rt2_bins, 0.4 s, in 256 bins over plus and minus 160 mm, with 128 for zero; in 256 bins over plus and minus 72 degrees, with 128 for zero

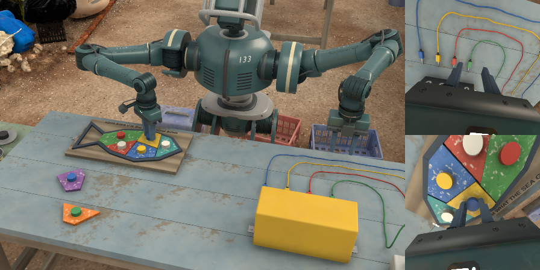R 311 -236 47, 1 0 -100, -60 -80 -1, 28. L 379 410 166, 0 0 -100, 0 100 0, 44. Base. Camera 1480 287 980, -77 -22 -59, -27 96 -1

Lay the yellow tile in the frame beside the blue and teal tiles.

0 127 128 125 128 128 128 255 128 128 128 128 128 128 154 128 128 128
